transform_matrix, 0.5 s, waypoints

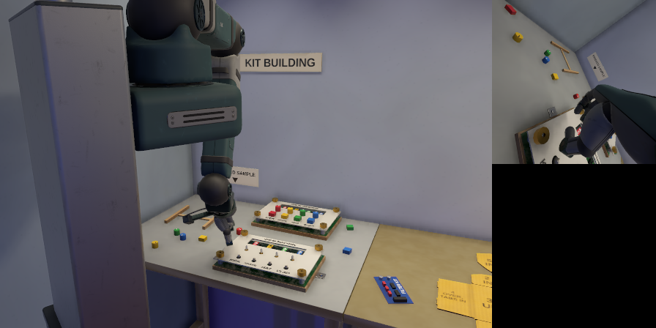R 328 248 65, 26 -4 -97, 53 84 11, 18, tips 17 24 106, 17 70 108, 7 43 74. Base. Camera -223 -601 550, 56 79 -26, 81 -58 -1
matrix: -0.810 0.527 0.259 0.328 0.537 0.843 -0.036 0.248 -0.237 0.110 -0.965 0.065; gripper: 0.018; thumb: 0.017 0.024 0.106; index: 0.017 0.070 0.108; middle: 0.007 0.043 0.074
base: 0.000 0.000 0.000

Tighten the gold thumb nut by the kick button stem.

matrix: -0.859 0.200 0.471 0.294 0.184 0.980 -0.081 0.229 -0.477 0.017 -0.879 0.060; middle: 0.007 0.044 0.073
base: 0.000 0.000 0.001
